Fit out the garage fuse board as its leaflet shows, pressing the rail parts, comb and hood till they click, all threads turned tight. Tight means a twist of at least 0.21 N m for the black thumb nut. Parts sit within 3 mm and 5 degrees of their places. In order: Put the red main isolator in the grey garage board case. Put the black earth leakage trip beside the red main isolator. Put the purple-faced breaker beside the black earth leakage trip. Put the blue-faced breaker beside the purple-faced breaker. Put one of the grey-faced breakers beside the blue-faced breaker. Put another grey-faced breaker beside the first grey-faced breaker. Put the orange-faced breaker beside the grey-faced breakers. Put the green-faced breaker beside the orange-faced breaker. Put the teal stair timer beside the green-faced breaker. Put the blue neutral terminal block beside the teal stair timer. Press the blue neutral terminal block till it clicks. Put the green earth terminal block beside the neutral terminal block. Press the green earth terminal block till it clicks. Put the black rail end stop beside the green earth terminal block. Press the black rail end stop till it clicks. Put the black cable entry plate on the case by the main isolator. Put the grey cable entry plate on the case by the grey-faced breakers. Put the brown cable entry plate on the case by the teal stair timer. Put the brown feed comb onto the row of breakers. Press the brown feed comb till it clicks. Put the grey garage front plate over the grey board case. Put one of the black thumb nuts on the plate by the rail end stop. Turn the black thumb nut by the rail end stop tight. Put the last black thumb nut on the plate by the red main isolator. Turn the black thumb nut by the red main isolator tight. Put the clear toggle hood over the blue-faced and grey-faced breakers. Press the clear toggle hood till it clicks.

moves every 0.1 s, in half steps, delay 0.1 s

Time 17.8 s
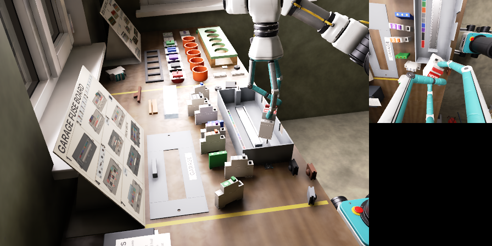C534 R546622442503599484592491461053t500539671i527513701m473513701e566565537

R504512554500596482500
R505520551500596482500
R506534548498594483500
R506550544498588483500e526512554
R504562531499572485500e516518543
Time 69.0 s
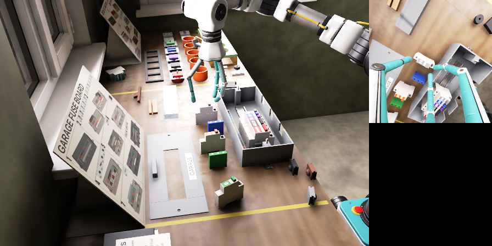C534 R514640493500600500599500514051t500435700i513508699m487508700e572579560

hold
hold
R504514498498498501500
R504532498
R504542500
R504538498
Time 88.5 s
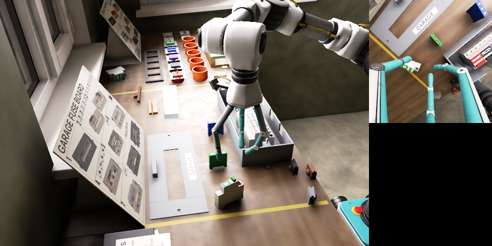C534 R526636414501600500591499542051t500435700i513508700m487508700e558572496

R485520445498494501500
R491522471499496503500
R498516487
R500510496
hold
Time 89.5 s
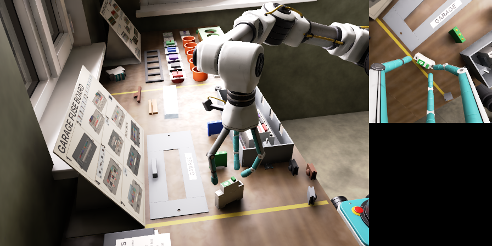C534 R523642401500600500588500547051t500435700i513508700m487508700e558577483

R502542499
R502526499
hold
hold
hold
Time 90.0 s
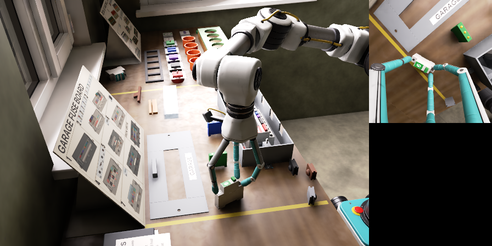C534 R523649401501600499588500547051t500435700i513508700m487508700e557580485

Rt500512501i495497501m506496500
hold
Rt500512500i495497500m506496499
Rt500511499i496497499
Rt500511499i497498499
R504498498t500512499m502498500
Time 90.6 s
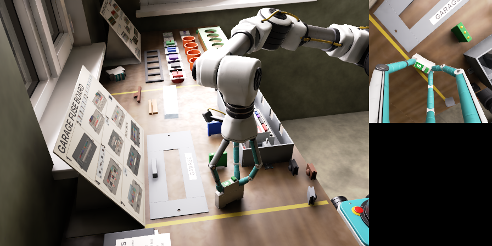C534 R523649401501600499588500547032t500450700i508505700m493505700e557580485

Rt500512499i496496499m503496500
Rt500512499i495493498m504493499
Rt500512499i494491497m505490497
Ri494489496m505488496
Ri495488496
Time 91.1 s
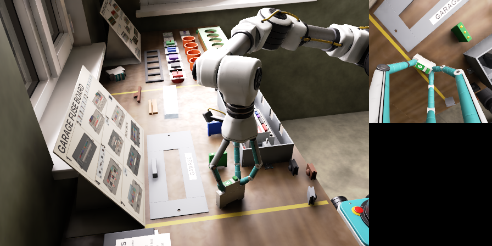C534 R523649401501600499588500547030t500452700i506506700m494505700e557580485

hold
hold
R502478499
R504454503
R507420514
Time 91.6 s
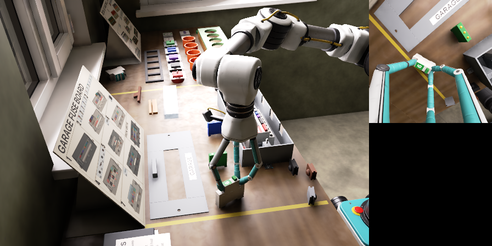C534 R523646402501600500588500547030t500451700i507504700m494504700e557579484

R514398533501504502500
R520396559500508500500e512444552
R526410583500510500500
R530434603502512499500
R534454612502514499500
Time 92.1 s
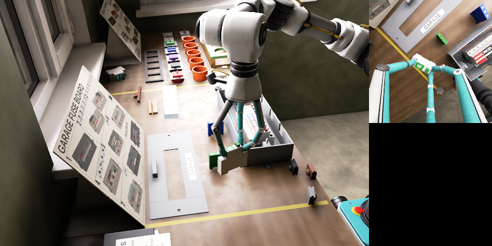C534 R526627416500600499591500542030t500451700i507504700m494504700e560567498

R538470620502514499500
R538484621500514500500
R537492622500514500500
R538496621501516497500e524502624
R538496621501516497500
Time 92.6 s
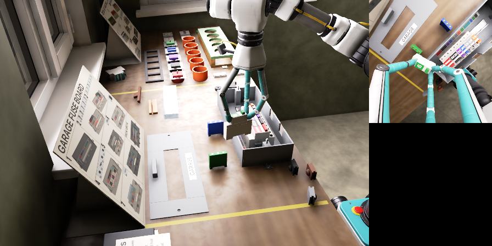C534 R533623440499600499594501533030t500451700i507504700m494504700e562565522

R539498623502516499500
R537498624502514499500
R537498622502514499500
R537496622502514499500e552520608
R538498620502516499500e557524604
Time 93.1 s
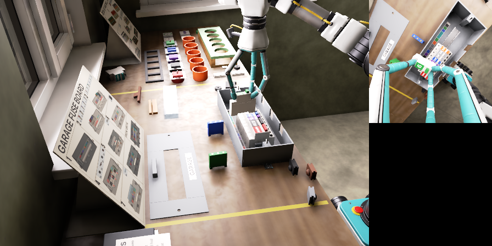C534 R542623472500600499598500520030t500451700i507504700m494504700e573568554

R538504615502514499500e560526598
R534518603502514499500
R525540570
R516562534502506499500
R509572505
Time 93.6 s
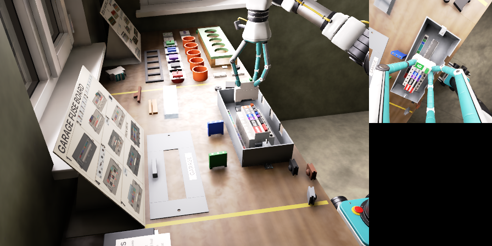C534 R548629492500600500599500512030t500451700i507504700m494504700e583575571

R503570492
R505552491
R503536492
R502520495
R503510496
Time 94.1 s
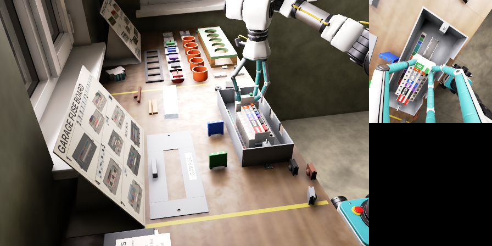C534 R548641491500600500599500511030t500451700i507504700m494504700e582579572

hold
hold
hold
R500506496498500501500
R502514495496500500500
R502520495e503512510
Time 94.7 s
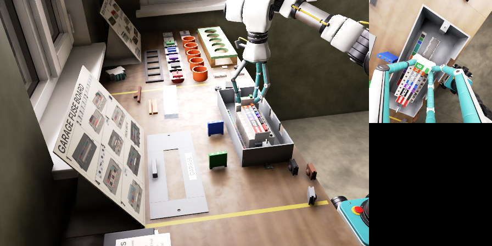C534 R548642491500600500599500511030t500451700i507504700m494504700e581580572

R502520495e503508505
R502520495
R503522496
R502524499
R502526499
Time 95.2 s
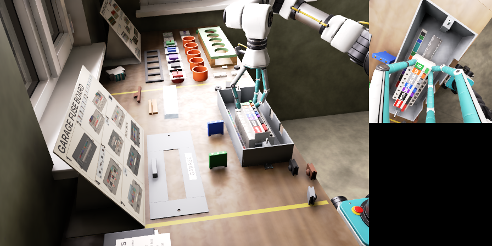C534 R548647490501600498599500511029t500451700i506504700m494504700e581581573

R502532499
R500534500t500509500m499500501
R500536500i497494499
R498532501t500507500m498500502
R498518501m499499502
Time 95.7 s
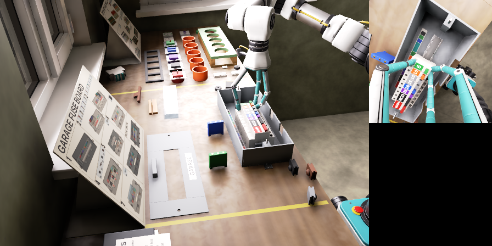C534 R548649490498600497599502511029t500450700i506503698m495503698e582582574

R498504501m500499502
R500496500m501498502
R502488499
R502486499m500499500
hold
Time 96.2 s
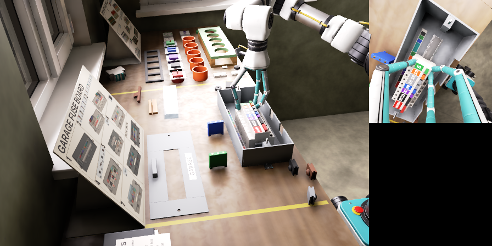C534 R548648490500600498599500511030t500450700i506504699m494504701e581582573

R502488499m501498499
R504490498
Ri497494498
hold
hold
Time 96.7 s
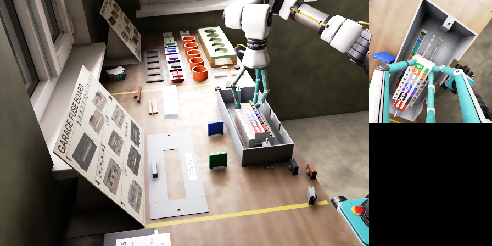C534 R548647490501600498599499511030t500451700i506504700m494505701e581582573

Rt500488500i504502499m496502499
hold
Rt500488500i504502499m496502499
Rt500490499i506503500m495503500
Rt500495500i504502501m497501501
Rt500499500
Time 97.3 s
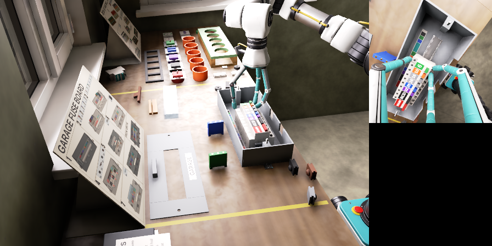C534 R548647490500600498599500511050t500434700i512508699m488508700e581582573

Rt500502500m499499500
Ri500499500
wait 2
R502488499
R502474499
R501458497e506484499
R503448496
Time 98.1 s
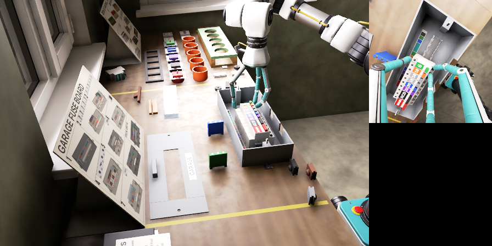C534 R548644490500600498599500511051t500435700i513508700m487508700e582580573

R503454496
R504466498
R502480499
hold
hold
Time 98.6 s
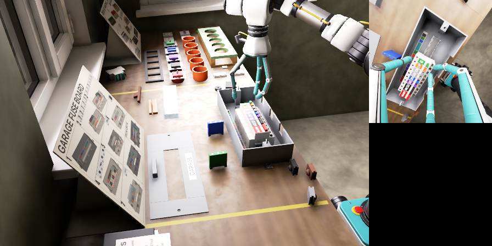C534 R548637490500600498599500511051t500435700i513508700m487508700e582578572

hold
Rt500511500i505503499m495503499
Rt500512501i506503500m495503500
Rt500512500i507504500m494504500
Rt500512500i508504501m493504501
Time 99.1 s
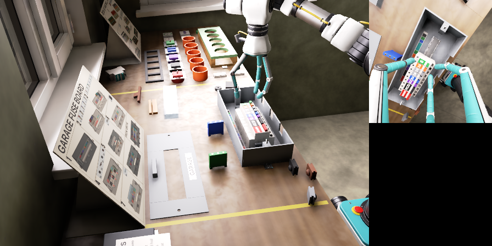C534 R548637490500600498599500511051t500447700i519511699m482511699e582577572

Rt500512499i507504500m493504500
Rt500512499i507504500m493504500
Rt500512499i507504500m493504500
Rt500512498i507505500m493504500
Rt500512498i507505500m493504500
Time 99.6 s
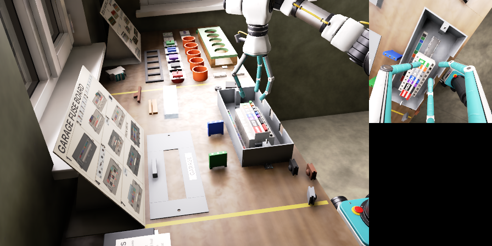C534 R548637490500600498599500511055t500468699i530517700m471517700e582577572

Rt500512498i506504500m493504500
Rt500511497
Rt500511497
Rt500511497
Rt500511496
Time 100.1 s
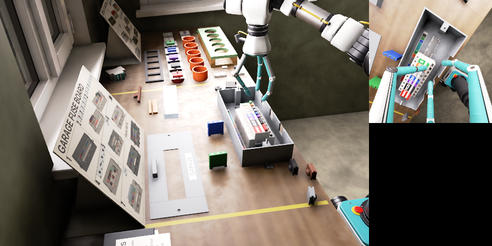C534 R548637490500600498599500511052t500487694i536521700m464521700e582577572

Rt500511496 B506497500
Rt500511496 B517491500
Rt500510495 B530484500
Rt500510495 B540477500
Rt500509496 B547473500
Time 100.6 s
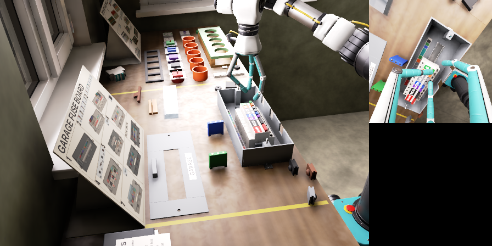C534 R539637493500600498599500511045t500503687i536521700m464521700e575578575

Rt500507497 B552471500
Rt500507498 B554471500
Rt500507498 B552472500
Rt500507498 B547475500
Rt500507497 B539479500
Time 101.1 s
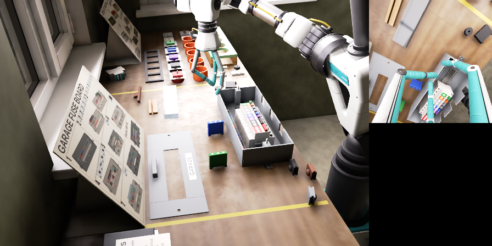C534 R506637507501600498599500511054t500517682i536521700m464521700e541578589

Rt500507497 B529484500
Rt500507497 B517490500
Rt500507497
Rt500507497
Rt500507496
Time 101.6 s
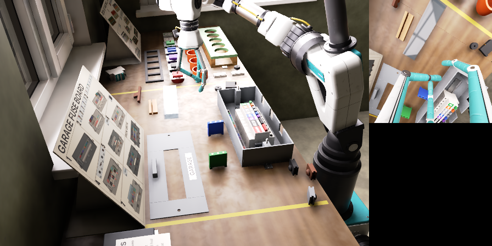C534 R498637511501600498599500511061t500527678i536521700m464521700e531577592

Rt500507496
Rt500507496
Rt500506497
hold
hold
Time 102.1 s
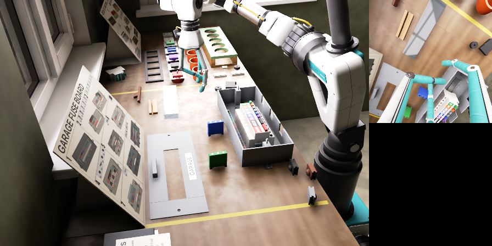C534 R498637510500600498599500511069t500539672i536521700m464521700e532577593

hold
R488498512503506501500
R470498530506512504500
R444498554510522506500
R426498571511530510500
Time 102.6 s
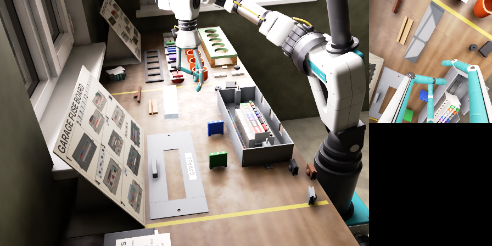C534 R493637515499600501600501505069t500539672i536521700m464521700e533578593

R413498582512534512500
R411500587513536514500e508502507
R411500587513536514500e507498505
R411498587514536515500
R411498587514534515500
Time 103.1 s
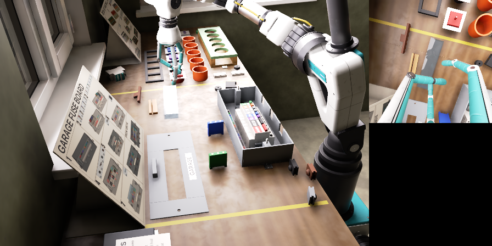C534 R472637535492599511597511478069t500539672i536521700m464521700e534578595

R408500586512534516500
R408500586513534518500
R410500585511536519500
R410498585511534519500
R410498585510534520500e486498485
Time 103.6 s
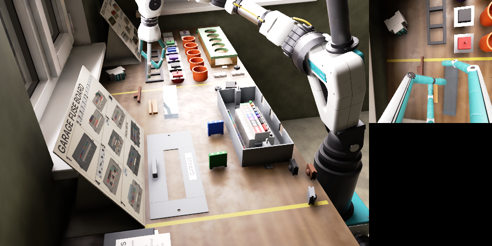C534 R452638554485596522587523456069t500539672i536521700m464521700e533579594

R411498587510534522500
R411498587509534524500
R410498585509532524500
R411502587509532522500
R414512584509530522500
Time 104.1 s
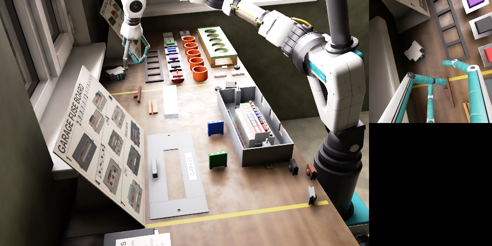C534 R431638574477592533568539438069t500539672i536521700m464521700e529579590

R420522578507528523500
R438536561505522520500
R457544540504516513500
R478542519502508508500
R490534507
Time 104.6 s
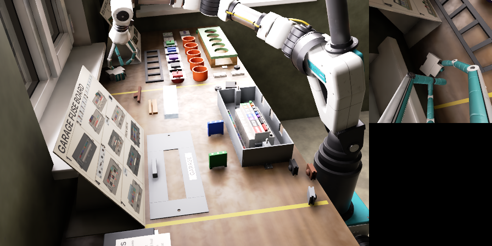C534 R415646590473587541550549428069t500539672i536521700m464521700e522584584

R499520503
R502510499501500502500
hold
hold
hold
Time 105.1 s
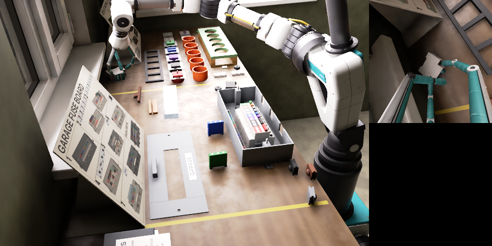C534 R414649590472587541549550428069t500539672i536521700m464521700e522585585

hold
hold
R504494498
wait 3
R499506498
R496516497500502500500
R496532497
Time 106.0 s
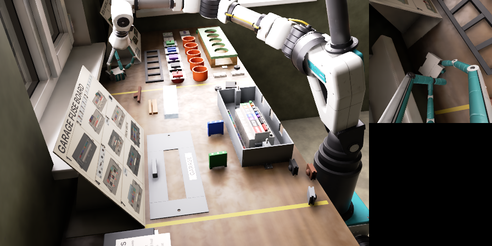C534 R414649590472587541549550428069t500539672i536521700m464521700e522585585

R499540498
R502536499
R502526499
hold
R504504498
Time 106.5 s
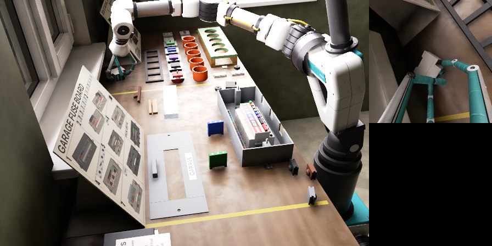C534 R413657590472587541548550428069t500539672i536521700m464521700e521589585

hold
hold
hold
Ri492495500m508495500
hold
Ri492495500m508495500
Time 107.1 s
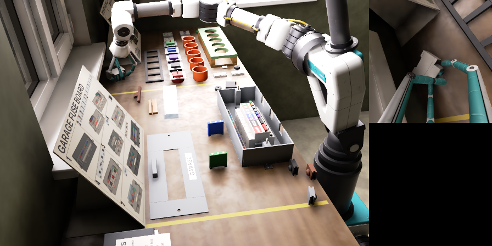C534 R414658590472587541548550428060t500539672i530518700m470517700e521589585

Ri493496500m508496500
Ri493496500m508496500
Ri492496500m509496500
Ri491496499
Ri491497499
Ri491498499
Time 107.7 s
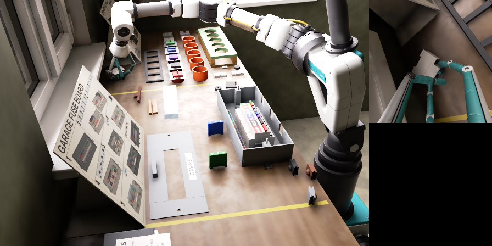C534 R414658590472587541548550428053t500539672i527514701m473514701e521589585

Rm508499498
hold
hold
R514486489499500498500
R526474481496500497500
R539460475487500491500
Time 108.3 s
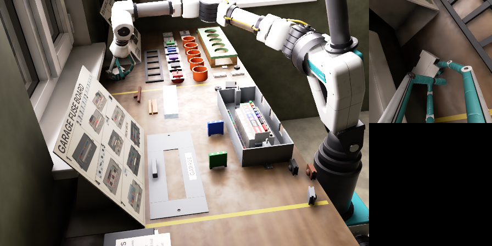C534 R414657590473587541549549428053t500539672i527513701m473514701e521589585

R543452475477500484500
R541448478467500478500
R536450483461500474500
R529452486458500473500
R522456491460500473500
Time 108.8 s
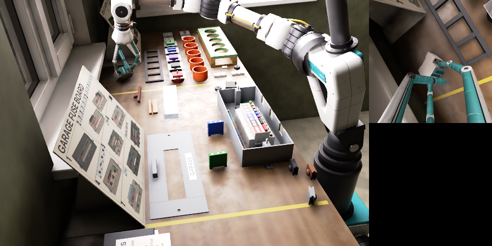C534 R424647583488598518554522419054t500539672i527513701m473514701e522587585

R515462495467500478500
R511470495477500484500
R509482496485500492500
R509488496
hold
